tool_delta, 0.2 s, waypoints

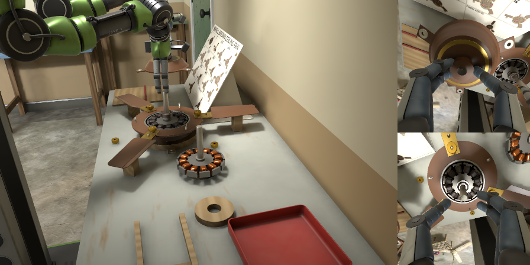R -120 347 1022, 0 100 -3, -1 -3 -100, 48, tips 0 -33 146, 12 32 146, -12 32 147. L -131 309 1249, -1 100 4, 42 4 -91, 33, tips 0 24 144, 12 -25 147, -12 -26 147. Base. Camera 526, -2 45 89, 100 4 0

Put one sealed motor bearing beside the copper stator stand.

R501498569500500500501t500500500i500499500m500499500 L499499500500500502486t500471486i500527490m500526490 B500500500
